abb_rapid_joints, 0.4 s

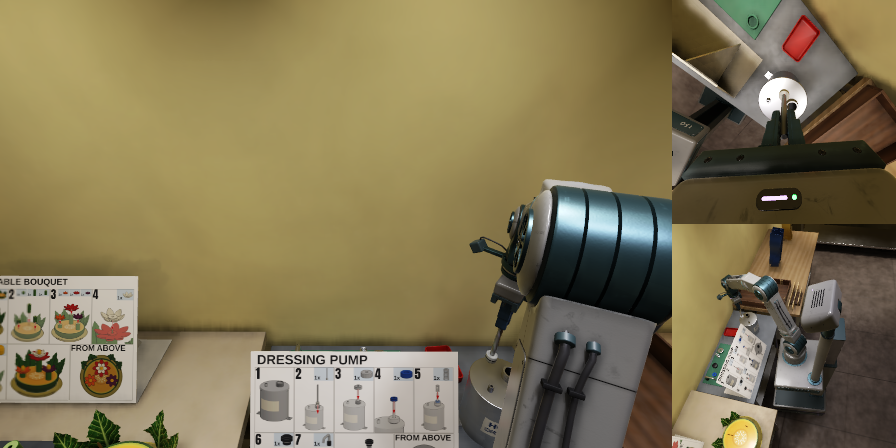R joints 29 21 -4 99 1 61 -74, 475 -261 307, -1 0 -100, 65 -76 -1, 9. Torso joints 535. Base. Camera 14 140 813, 87 -9 -48, -11 -99 0
MoveAbsJ [28.9,20.5,-4.0,98.8,1.4,61.3,-74.2], vmax, fine, tool0;
g_MoveTo 9.0;
Set_torso [535.1];
Set_base [0.0,0.0,0.0];

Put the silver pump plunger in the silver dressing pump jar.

MoveAbsJ [33.1,21.0,-5.4,96.6,2.0,62.9,-78.8], vmax, fine, tool0;
g_MoveTo 0.0;
Set_base [-0.1,0.0,0.0];
